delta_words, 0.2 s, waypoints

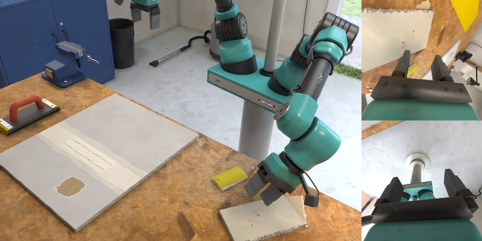R -132 460 1292, 0 100 0, -70 0 72, 94. L 192 652 614, -63 77 -14, -75 -64 -16, 50. Camera 736, 0 58 82, 100 0 0

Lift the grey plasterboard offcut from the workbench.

R right 0 L left 4 down 30 near 13 tipaway 0
